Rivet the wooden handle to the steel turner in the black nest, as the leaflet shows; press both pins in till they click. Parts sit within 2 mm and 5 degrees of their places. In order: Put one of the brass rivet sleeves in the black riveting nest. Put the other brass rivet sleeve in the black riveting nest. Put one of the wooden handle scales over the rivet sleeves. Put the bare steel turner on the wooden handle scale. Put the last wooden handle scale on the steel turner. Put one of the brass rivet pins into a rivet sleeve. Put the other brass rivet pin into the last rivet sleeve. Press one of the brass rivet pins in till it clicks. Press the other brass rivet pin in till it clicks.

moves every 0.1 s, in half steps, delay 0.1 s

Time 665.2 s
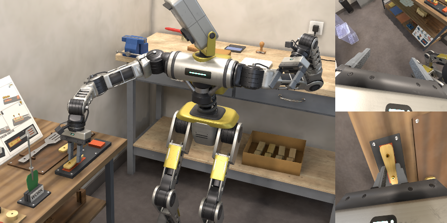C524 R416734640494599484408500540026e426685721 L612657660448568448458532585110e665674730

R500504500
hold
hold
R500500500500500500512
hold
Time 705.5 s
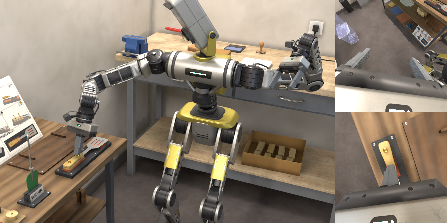C524 R417728644481592466414500551000e423688734 L613657660448568448457532585110e665674730

R501528504
hold
hold
R499512502505500497540
R498494501505500497540
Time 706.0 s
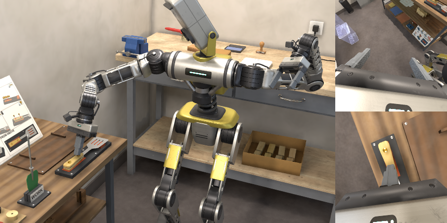C524 R417728644481592466414501551000e423688734 L613657661448568448457532585110e665674730

R498474499502500499540
R500448500500500500540
R507428511
R512416522
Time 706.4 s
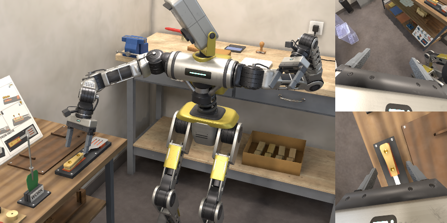C524 R417721645481593468414500551080e422686733 L612657660448568448457532585110e665674730

R522410538
R529416548
R527438544
R519460533
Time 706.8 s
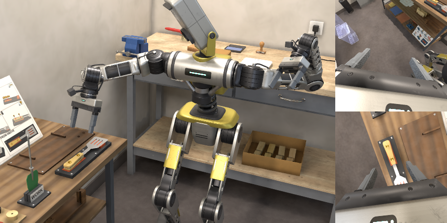C524 R422703653481593467414500551080e420680736 L612657660448568448458532585110e665674730

R509482517
hold
hold
hold
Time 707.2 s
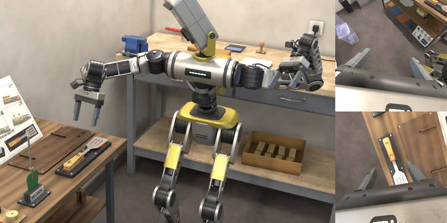C524 R424699656481593468414500551080e419678738 L612657660448568448458532585110e665674730

hold
hold
R502500499
hold
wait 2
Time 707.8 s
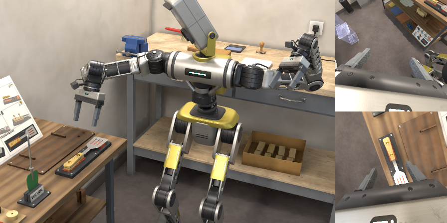C524 R424699656481593468414500551080e419678738 L612657660448568448457532585110e665674730

hold
hold
hold
hold
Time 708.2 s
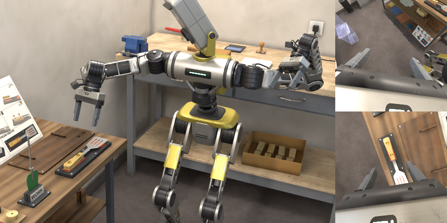C524 R424699656481593468414500551080e419678738 L612657660448568448457532585110e665674730

hold
hold
